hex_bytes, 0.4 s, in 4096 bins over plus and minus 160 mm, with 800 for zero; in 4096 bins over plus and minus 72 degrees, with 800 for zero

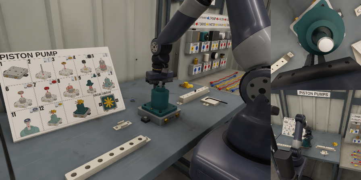R 106 296 719, 0 100 0, -93 0 -36, 13. Base. Camera 352, 0 34 94, 100 -1 0

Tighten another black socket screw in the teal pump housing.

7FF7FB7FF800802926FED800800800
